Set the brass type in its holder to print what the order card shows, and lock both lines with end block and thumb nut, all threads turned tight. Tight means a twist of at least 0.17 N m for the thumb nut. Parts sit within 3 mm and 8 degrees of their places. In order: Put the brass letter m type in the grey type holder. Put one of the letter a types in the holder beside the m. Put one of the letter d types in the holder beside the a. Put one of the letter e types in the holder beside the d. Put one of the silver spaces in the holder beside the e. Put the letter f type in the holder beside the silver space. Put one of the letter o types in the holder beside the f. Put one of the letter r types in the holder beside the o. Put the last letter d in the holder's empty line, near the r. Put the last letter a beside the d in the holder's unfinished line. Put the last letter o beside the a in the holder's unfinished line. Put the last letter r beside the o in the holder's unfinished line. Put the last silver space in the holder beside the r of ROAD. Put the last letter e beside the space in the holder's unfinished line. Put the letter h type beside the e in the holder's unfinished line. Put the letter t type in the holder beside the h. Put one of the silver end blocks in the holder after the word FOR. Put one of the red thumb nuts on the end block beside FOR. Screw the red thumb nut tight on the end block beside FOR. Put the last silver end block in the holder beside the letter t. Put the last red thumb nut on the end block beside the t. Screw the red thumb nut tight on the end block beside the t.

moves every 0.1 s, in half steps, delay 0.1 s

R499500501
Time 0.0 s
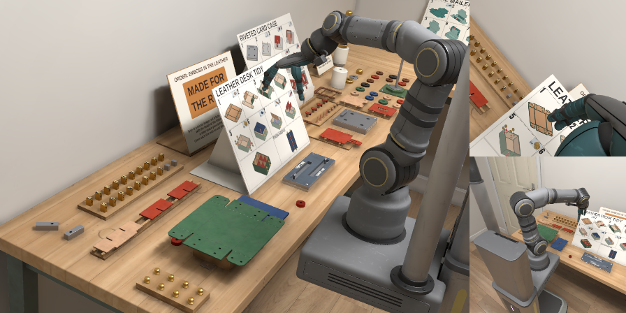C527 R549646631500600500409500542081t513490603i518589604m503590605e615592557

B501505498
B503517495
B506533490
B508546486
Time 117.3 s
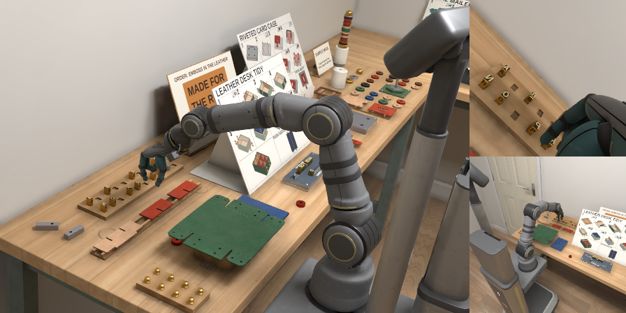C527 R470701598499600499414499551014t513521605i512558606m506536562e564629555

R360516468
R367516469
R383516471504500501500
R404520477
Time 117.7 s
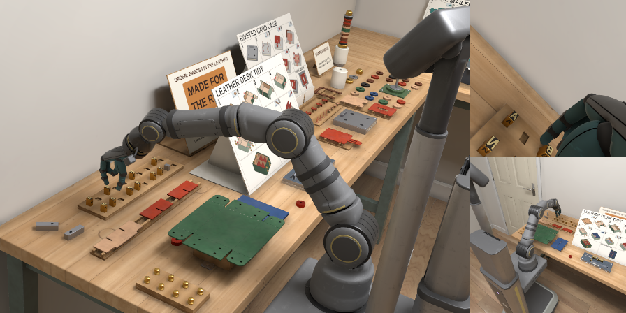C527 R448703592499600499414500552014t513521605i512558606m506536562e547640557

R436524485
R465528492
R486522498
hold
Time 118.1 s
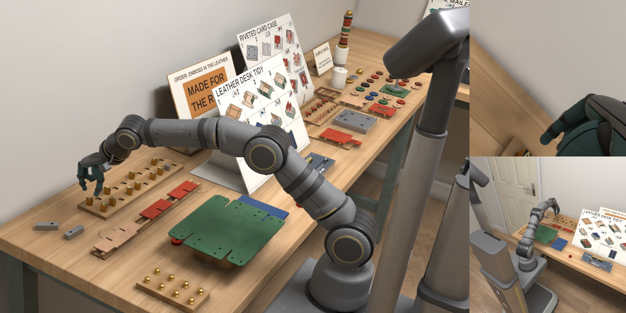C527 R437707590499600501414499552014t513521605i512558606m506536562e537650556

R499504502
hold
hold
hold
hold
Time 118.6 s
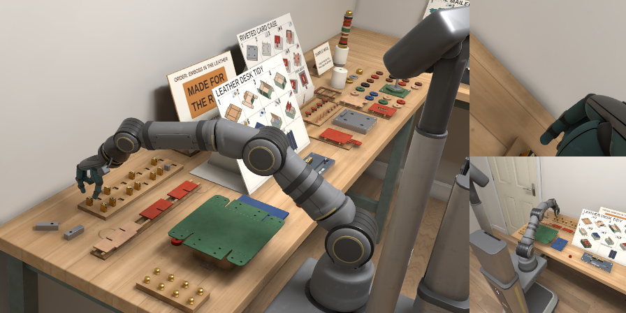C527 R437708590499600501414499552014t513521605i512558606m506536562e536651556

hold
R502498504
hold
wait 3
R502516501t500505500i501493500
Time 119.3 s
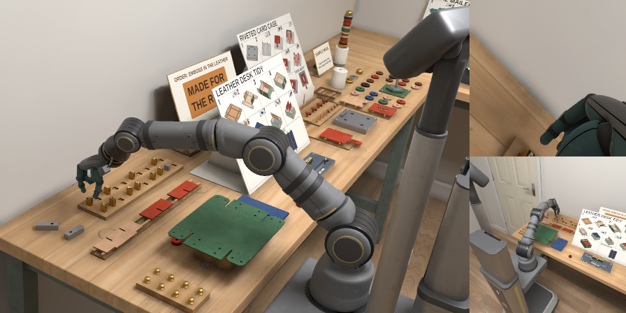C527 R437708590499600501414499552014t513521605i512558606m506536562e536651556

R502530501
R502532501t500505500i501493500
R502522501t500505500i501493500
Rt500505500i500493500
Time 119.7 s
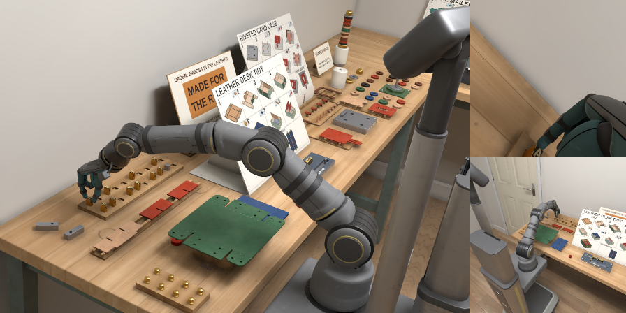C527 R437712590499600501414499552006t513525605i513551606m506536562e536652556

Rt500501500
Rt501504498i501493497m500500499
Rt501509497i502490496m500500498
R500500500t501512496i502488495m500500497
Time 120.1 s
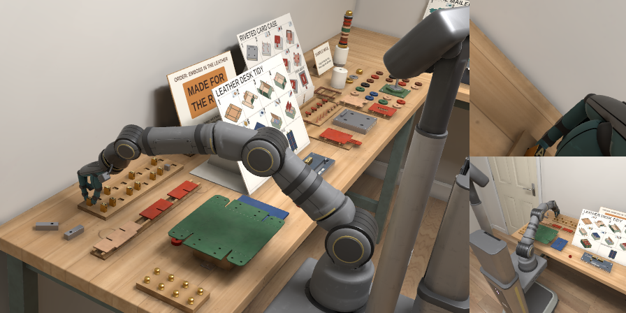C527 R437713590499600501414499552004t513526605i513548606m506536562e536652556

R500496500m500500497
R500486500i502489496m500500497
R502472501m500500497
R506450502
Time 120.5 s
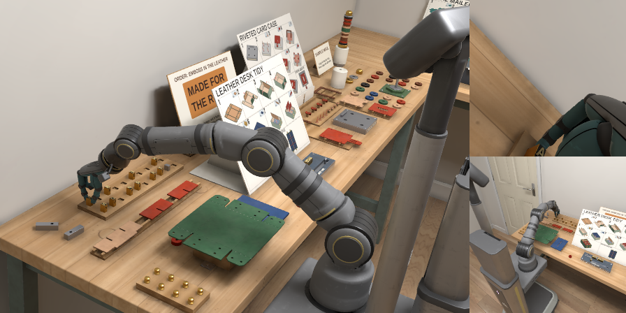C527 R437712590499600501414499552003t513527604i513548606m506536558e535652556

R519436506m500500497
R551440514
R590454524
R622468530497500500500m500500498
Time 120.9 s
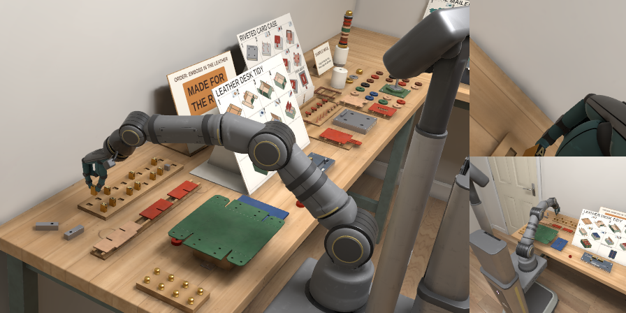C527 R441703591499600501414498552003t513527604i514548606m506536555e539648556

R639478534
R648482533
R649484532m500501499
R650484530
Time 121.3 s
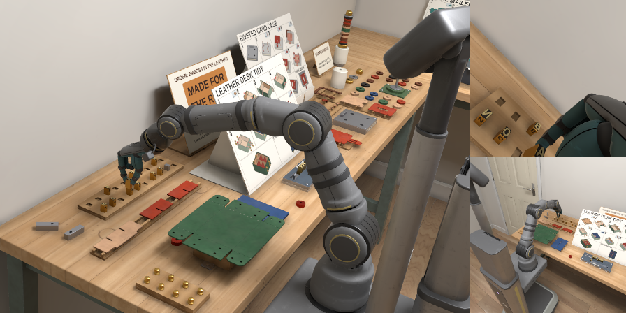C527 R463700596498600500414498552003t513527604i514548606m506537554e555634556

R650486530498500499500
R650486533
R649486534
R648486536498500499500
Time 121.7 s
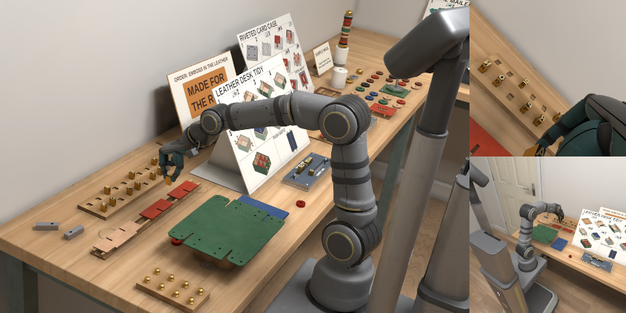C527 R487697601498600500414498552004t513527604i514548606m506537553e572626551

R648488539
R645490542497500500500
R645492549
R642494552
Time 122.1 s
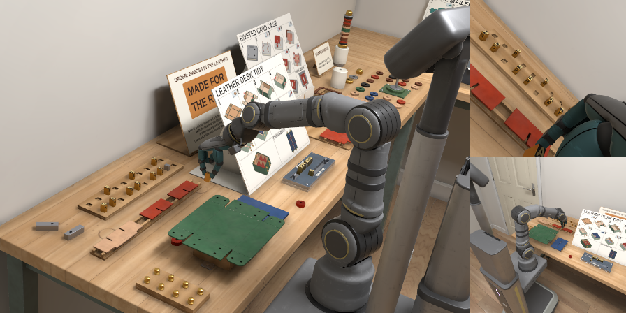C527 R510695607498600499414498552004t513527604i514548606m506537553e584624543

R640496558
R637500564
R635502570497500500500
R633506575
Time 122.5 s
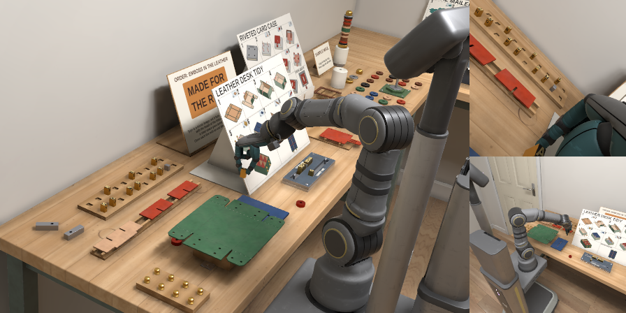C527 R533695616497600499414498552004t513527604i514548606m506537553e590624539

R630508581
R625510587498500499500
R620514594
R613516598495500493500
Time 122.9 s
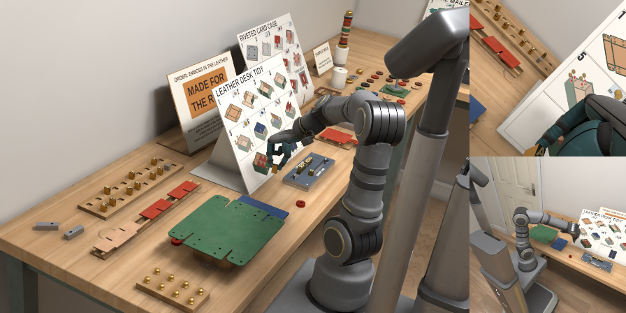C527 R554696629497600497414499552004t513527604i514548606m506537553e588624545

R608518602490500487500
R600520605486500480500
R592522604484500476500
R579524596484500479500
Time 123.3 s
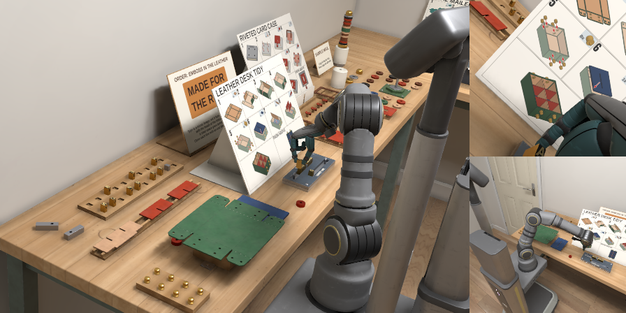C527 R571699645504600491415508551004t513527604i514548606m506537553e582627562

R563524580489500483500
R543526557
R526526535
R511520517
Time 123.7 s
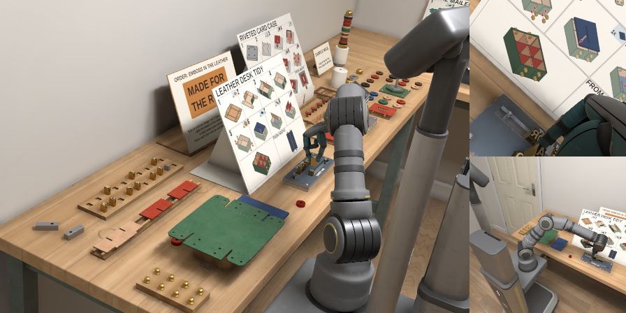C527 R582703658513598485416519550004t513527604i514548606m506537553e580637579

hold
hold
R500500500
hold
hold
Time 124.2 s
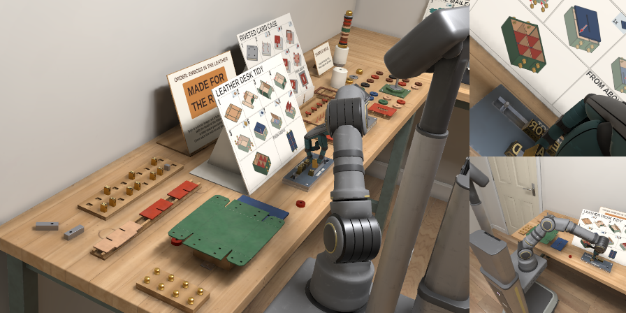C527 R583705659513598485416519550004t513527604i514548606m506537553e580638581

Rt502511497
hold
R497498500
hold
hold
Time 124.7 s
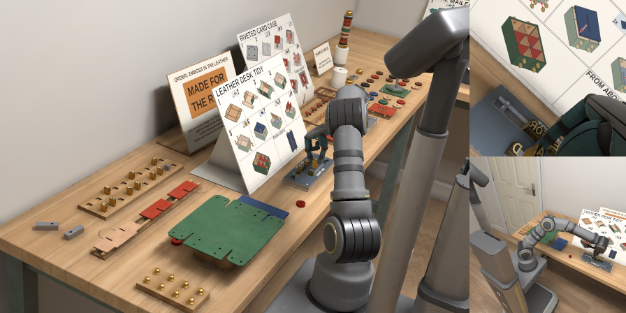C527 R583705659513598485416519551004t513527604i514548606m506537553e580638581

R498510499501500498500
R498522499503500497500
R497528500
R496526502
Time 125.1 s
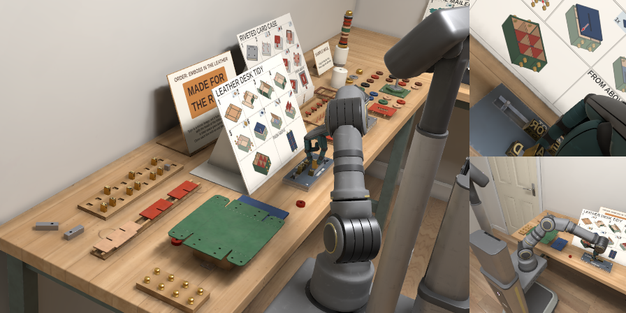C527 R583706659513598486416519551004t513527604i514548606m506537553e580638581

R496520502
R495514503
R493508502
R493504502502500501500
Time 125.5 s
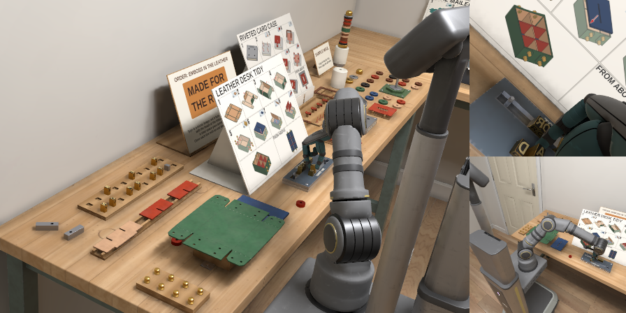C527 R582710659514598486416519551004t513527604i514548606m506537553e580639582

R496504499505500510500
R501504496509500518500
R505508494513500524500
R506508492515500526500
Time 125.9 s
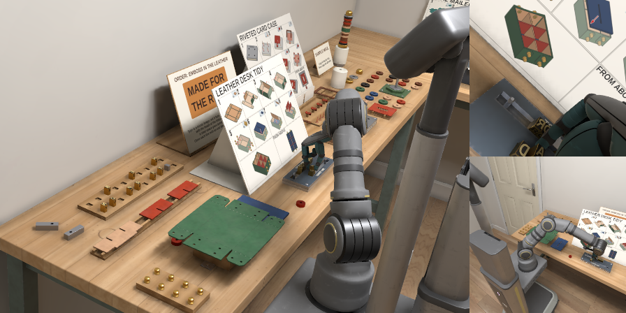C527 R582711659510599488415515551004t513526604i514548606m506537553e581639582

R505506491513500522500
R502504491508500515500
hold
hold
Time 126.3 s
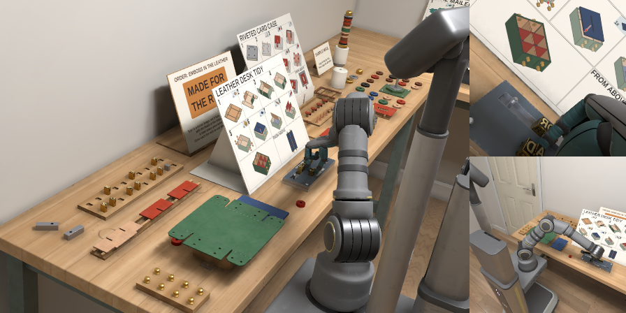C527 R582712658498600496414501552004t513527604i514548606m506537553e584637580

hold
hold
Rt501506498i501494498
R499498502t501500500i500499500
Rt500499500i500501500
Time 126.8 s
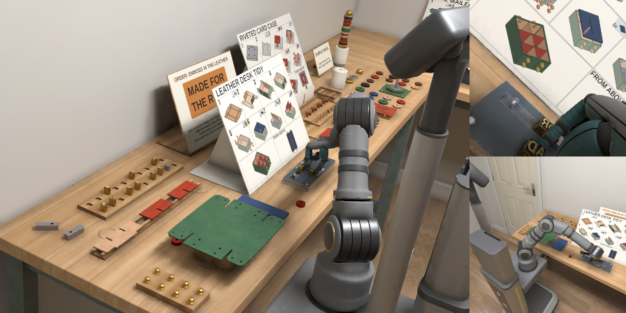C527 R582712658497600496414499552004t513527604i514548606m506537553e584637580

Rt500498500i500501500
R498498499t500498500i500502500
Rt500497500i500503500
Rt500494500i499508499m500500503
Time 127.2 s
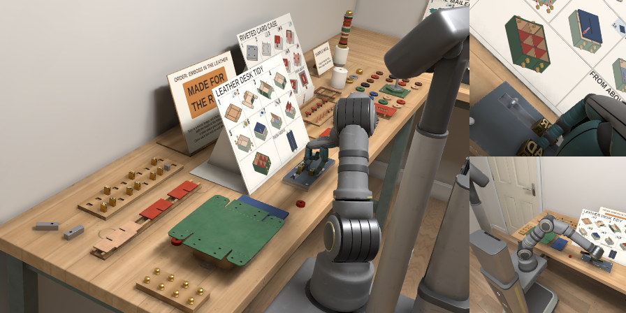C527 R582712658497600496414499552007t513524605i514550606m506537553e584637580

R500498500t500496500m500500504
R500492500t500499500m500498505
R498480499m500499506
R494464492
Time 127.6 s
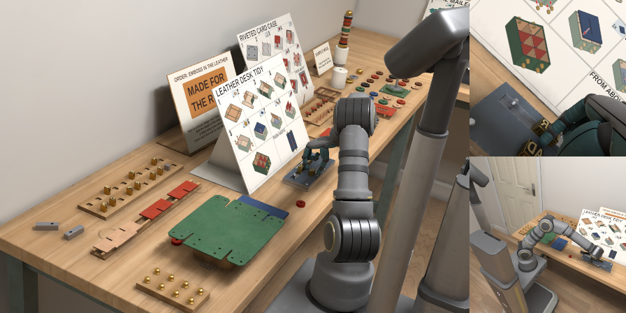C527 R582712658497600496414499552015t513520605i513557605m506537557e584637580

R483452480m500500502
R465454455m500500502
R444460429
R426468408501500498500
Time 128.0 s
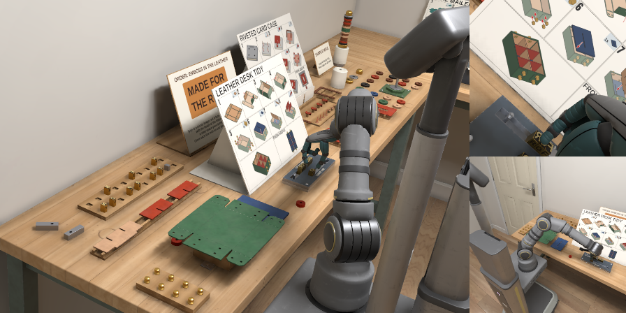C527 R580705655497600496414499552014t513521605i513558605m506536561e584634575

R412474397
R402476393
R395480395
R388482403500498500500
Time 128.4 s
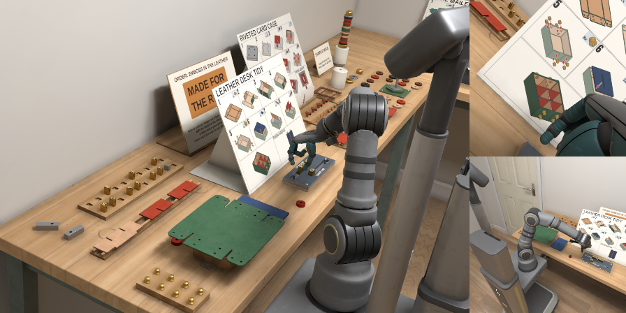C527 R567701640497600497415499552014t513521605i513558605m506536562e585626558

R383484409
R377486417501500498500
R373490421
R368494430
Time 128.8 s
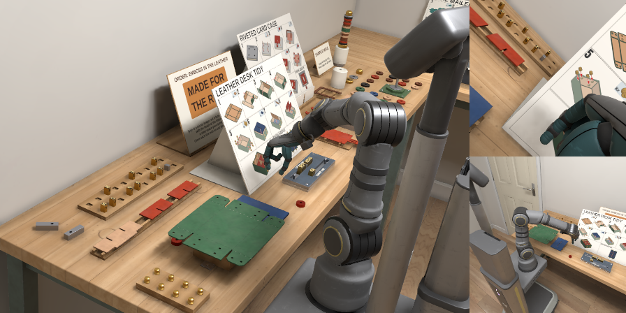C527 R549698624498600498414499552014t513521605i513558605m506536562e589624543

R364496435502498501500
R360498442502498501500
R359502446
R357504452
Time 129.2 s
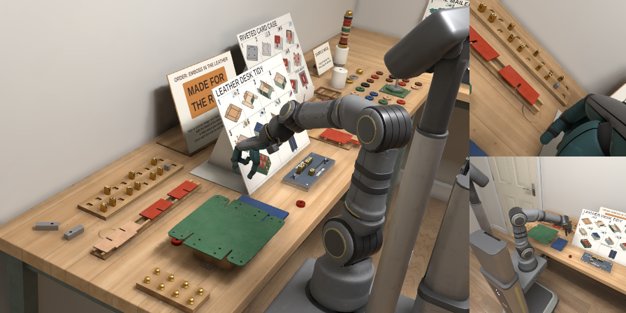C527 R527697613499600499414499551014t513521605i513558605m506536562e589624540

R356508457
R355510461502500501500
R354512463
R354514463
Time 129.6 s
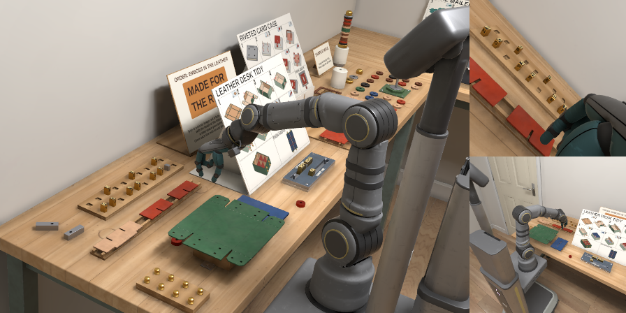C527 R505698606499600499414499551014t513521605i513558605m506536562e582624545

R354516465
R354518465
R355518467502502501500
R359518465
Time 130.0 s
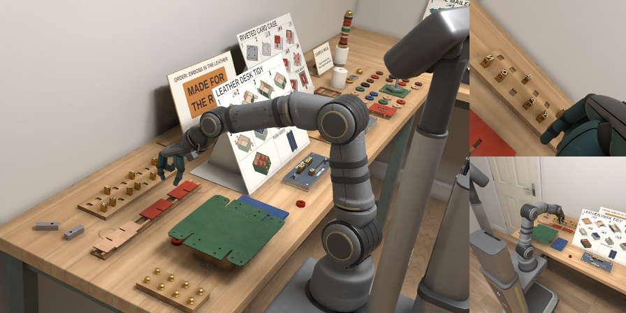C527 R481700600499600499414499551014t513521605i513558605m506536562e569627553

R367518466
R384520467503500500500
R404522474
R436528483
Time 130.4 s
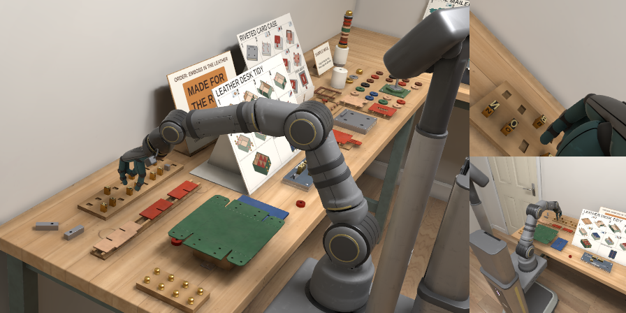C527 R459703594499600500414499552014t513521605i513558605m506536562e554635556

R464530493
R486524498
hold
hold
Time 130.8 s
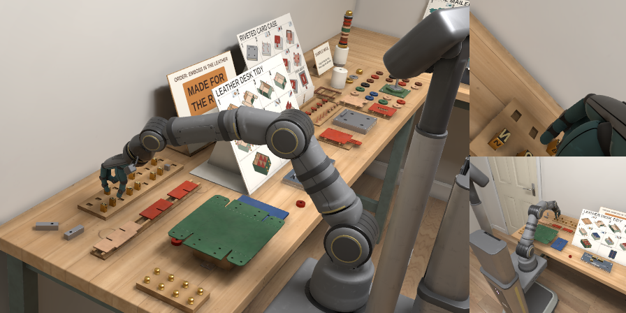C527 R451708592499600501414499552014t513521605i513558605m506536562e547640556

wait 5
R500498503
hold
hold
R502500501
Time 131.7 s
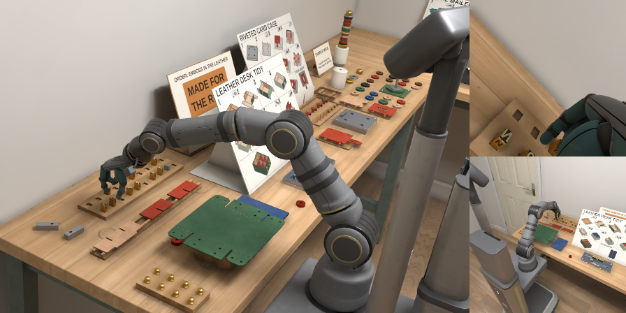C527 R451708592499600501414499551014t513521605i513558605m506536562e546640556

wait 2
R502516501t500503500i500498500
R500530500500502500500t500505500i500496500
R500532500t500505500i500496500
Rt500505500i500496500
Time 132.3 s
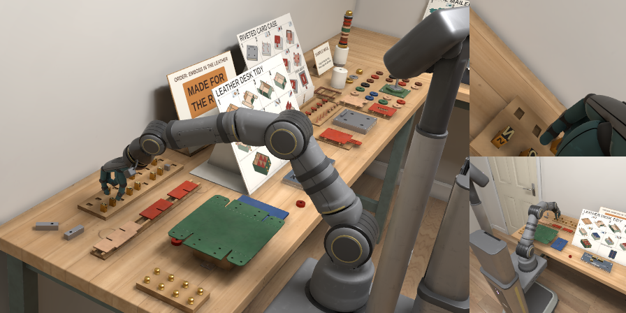C527 R451710592499600501414499552011t513523605i513557605m506536562e546640556

Rt499505500i500496500
R502502501t499505500i500496500
Rt500505500i501495500
Rt500502499i500498499
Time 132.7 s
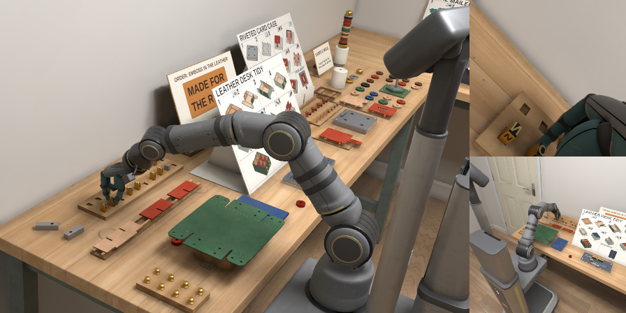C527 R451713592499600501415499552004t513528605i513552605m506536562e545641556

Rt501506498i501495498m499501499
Rt501510496i501491497m500500497
R502488501t501512496i501490497
R502474501m500500497
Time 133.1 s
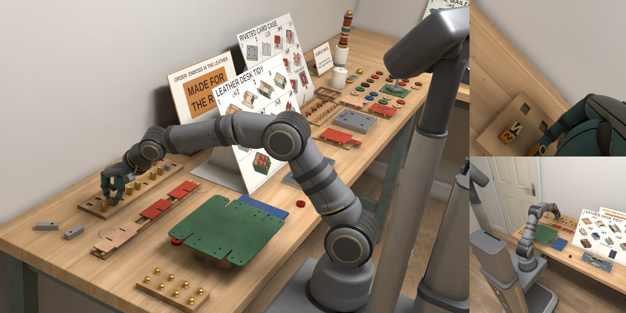C527 R451713592499600501415499552003t513529604i513551605m505537561e545641556

R503452503t501510497i502490497m500500497
R512438505
R545440512m500500497
R580450520
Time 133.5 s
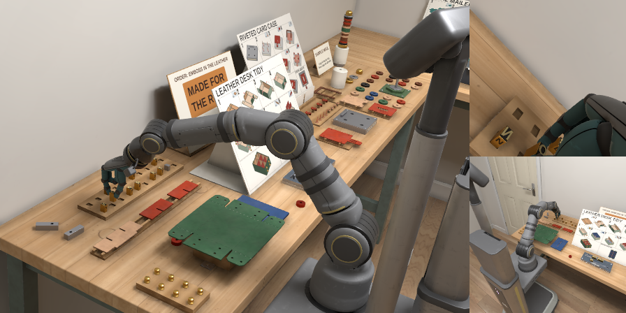C527 R451707592499600501415499552002t513529604i513551605m506536558e547640556

R611466526497500500500
R629476530m500500498
R636482531
R639484531
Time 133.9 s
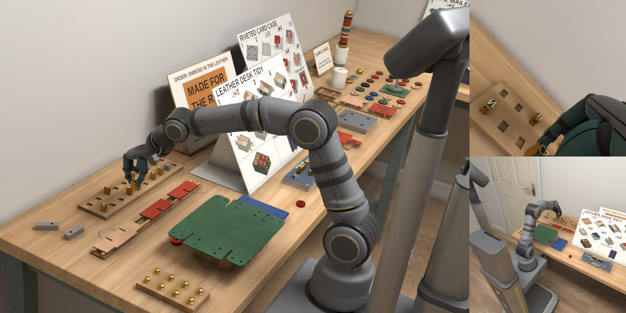C527 R466701596498600500415498552002t513529604i514551605m506537555e559631555

R639484531m500501498
R639484534
R638486535498500499500
R638486538
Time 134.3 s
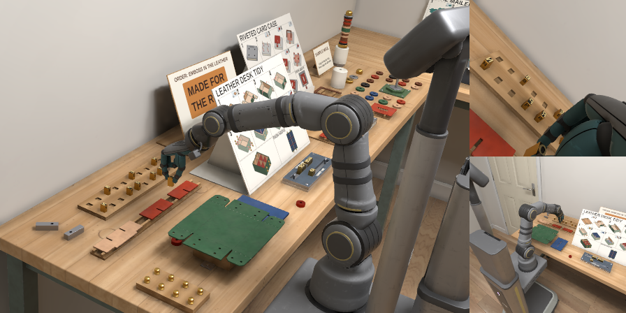C527 R488698601498600500415498552002t513529604i514551605m506537553e575625549

R637488540497500500500
R636490544
R633492547
R632494551
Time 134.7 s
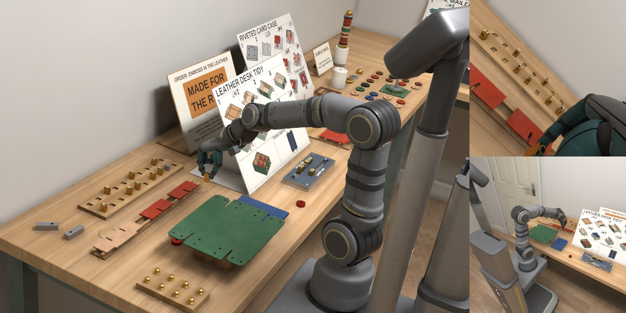C527 R510696607498600499415498552003t513529604i514551605m506538552e585624542

R630496557497500500500
R627498563
R625500569
R621502574
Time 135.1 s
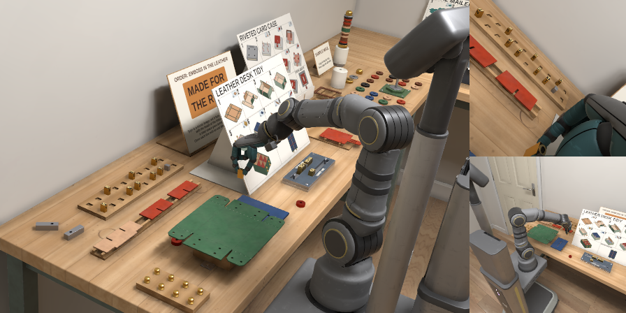C527 R531695615497600498415498552003t513529604i514551605m506538552e590624539

R617506581498498499500
R614508586
R610512590497500500500
R607514593497500497500
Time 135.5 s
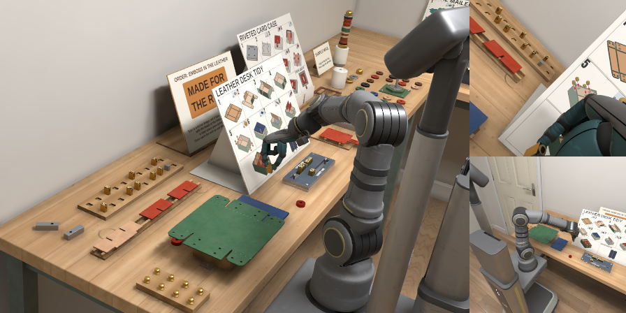C527 R550696628497600497414499552003t513529604i514551605m506538552e588624545

R602516597494500492500
R596518600490500487500e474534611
R591520600487500481500
R585522598485500477500t502510497
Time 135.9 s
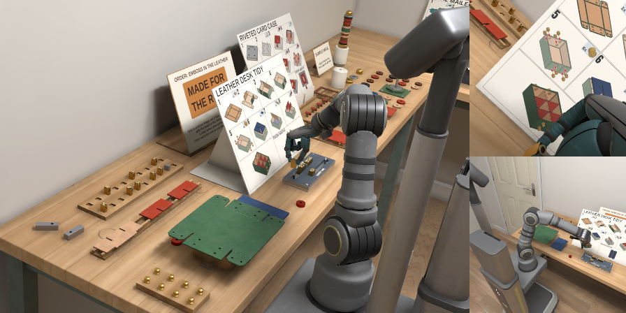C527 R567698643500600494414503551003t513529604i514551605m506538552e582627561

R575522587487500478500
R561522573490502484500
R541524550
R525526532497502495500
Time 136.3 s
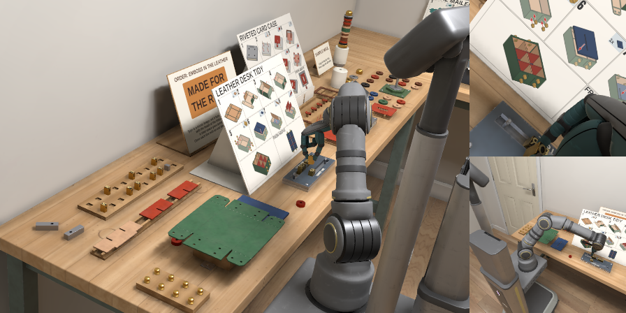C527 R581701657511598486415517550003t513529604i514551605m506538552e581636579

hold
R505510507
hold
hold
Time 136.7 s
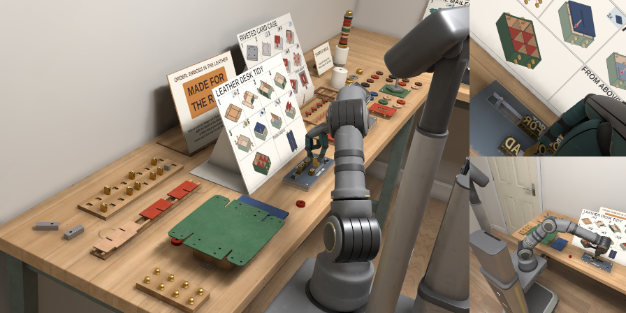C527 R584705661513598484416519551003t513529604i514551605m506538552e582640583

hold
hold
R498500499
R497500497
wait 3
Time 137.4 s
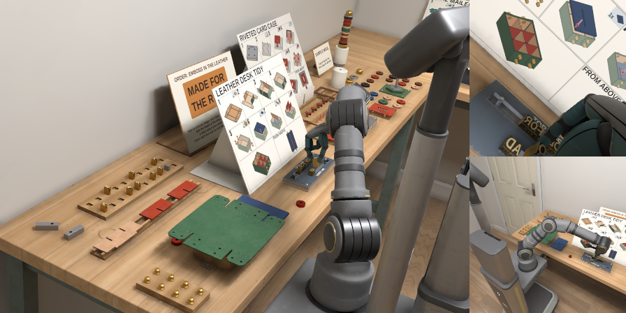C527 R584705661513598484416519551003t513529604i514551605m506538552e582640583

hold
R500510500
R500520500
R500528500
R499526502503500500500
R496520502
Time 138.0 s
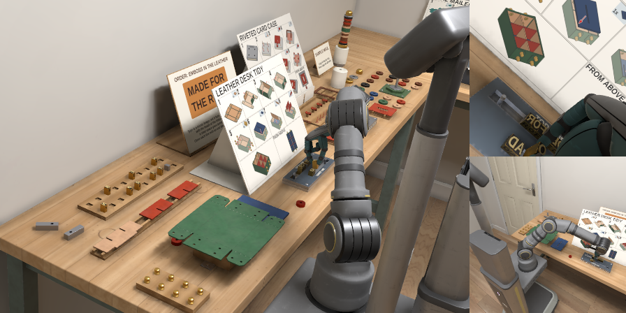C527 R584707661513598484416519551003t513529604i514551605m506538552e582640584

R495514503
R492508504
R493506502
R496504499504500508500
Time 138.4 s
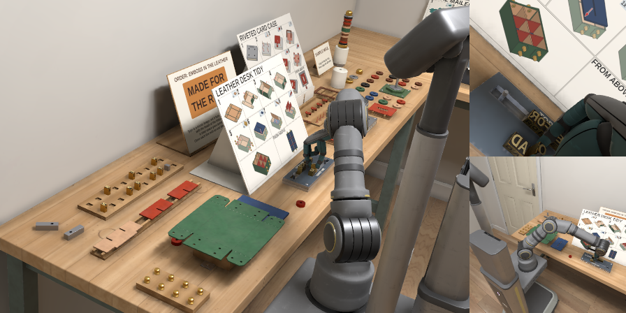C527 R583710661513598485416519551003t513529604i514551605m506538552e581640584

R501504496509500518500
R505506494513500524500
R506508492515500526500
R505506491513500522500
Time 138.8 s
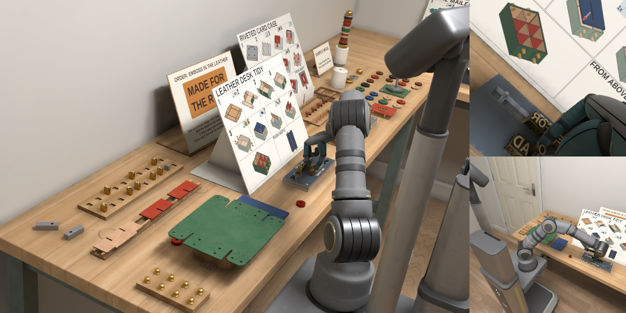C527 R583711661506599489415511552003t513529605i514550605m506538552e583640583

R504506493508500515500
hold
hold
hold
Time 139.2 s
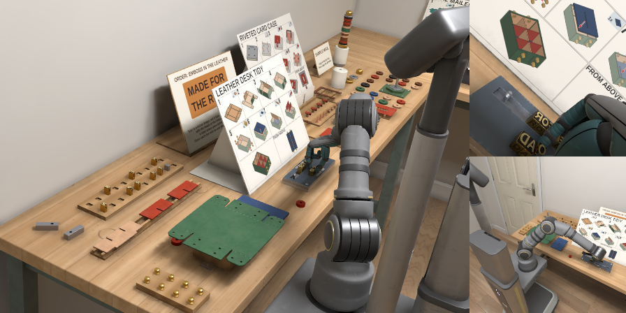C527 R584712660497600495415500552003t513529604i514551605m506538552e586638582

hold
R498498499t501506499i500495499
Rt500499500i500499500
R497498500i500501500
Rt500498500i500501500
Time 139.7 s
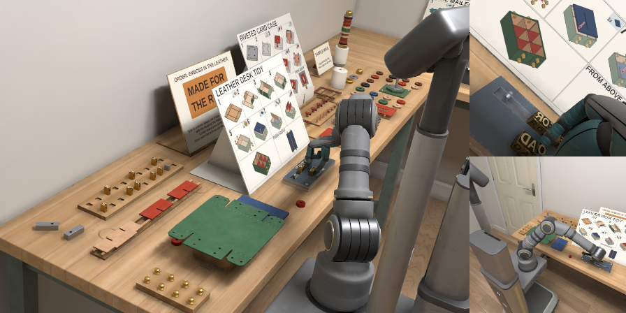C527 R584712660496600495415499552004t513528605i513551606m506538552e586638582

Rt500498500i500502500
Rt500498500i500503500
Rt500494500i500505500m500499504
R500498500m500500505
